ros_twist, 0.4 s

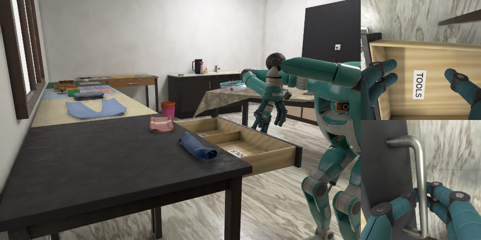R 478 -179 755, 37 -2 -93, -93 1 -37, 0, tips 0 -4 145, 12 3 145, -12 2 146. L 654 109 918, 5 0 -100, 100 1 5, 71, tips 0 45 145, 12 -43 146, -12 -43 146. Base. Camera 1389 912 1188, -39 -89 -24, -91 40 -2

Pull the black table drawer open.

right_twist: {linear: {x: -0.007, y: 0.001, z: 0.003}, angular: {x: 0.00, y: 0.00, z: 0.00}}
right_gripper: {position: 0.000}
right_thumb: {thumb_x: 0.000, thumb_y: -0.032, thumb_z: 0.012}
right_index: {index_x: 0.000, index_y: 0.022, index_z: 0.006}
right_middle: {middle_x: 0.000, middle_y: 0.029, middle_z: 0.009}
left_twist: {linear: {x: 0.000, y: 0.000, z: 0.000}, angular: {x: 0.00, y: 0.00, z: 0.00}}
left_gripper: {position: 0.072}
left_thumb: {thumb_x: 0.000, thumb_y: 0.000, thumb_z: 0.000}
left_index: {index_x: 0.000, index_y: 0.000, index_z: 0.000}
left_middle: {middle_x: 0.000, middle_y: 0.000, middle_z: 0.000}
cmd_vel: {linear: {x: 0.000, y: 0.000}, angular: {z: 0.000}}
